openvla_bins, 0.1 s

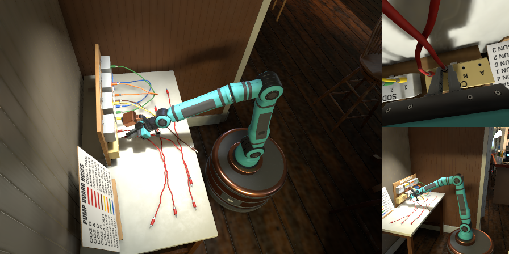R -337 49 1334, -86 42 27, 22 81 -55, 12. Camera 1229, 12 -58 -81

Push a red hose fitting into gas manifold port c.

124 129 127 128 128 127 0
